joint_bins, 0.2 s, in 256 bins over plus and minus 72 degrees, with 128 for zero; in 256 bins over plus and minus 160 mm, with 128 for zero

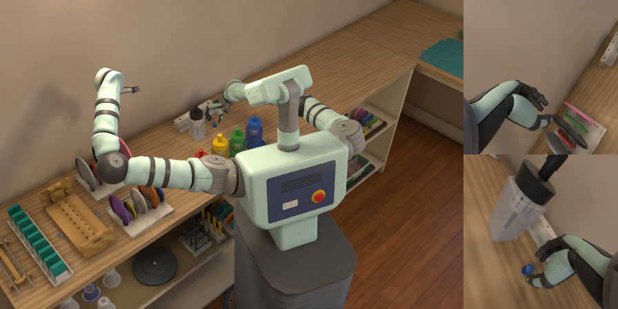R joints 86 21 -66 52 87 -58 23, 667 36 39, 0 0 -100, 75 66 0, 34, tips 12 16 104, 20 62 105, 6 62 105. L joints 89 110 -54 100 124 -90 52, 482 463 341, 0 0 -100, -99 -14 0, 16, tips 13 -25 104, 20 -54 105, 5 -54 105. Torso joints 188. Base. Camera -902 561 1361, 68 -26 -68, -36 -93 0

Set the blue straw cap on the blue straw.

126 127 128 127 126 131 126 96 129 131 128 128 126 128 128 125 129 128 128 128 128 128 128 128 52 128 128 128 128 128 128 128 128 128 128 128 128 128
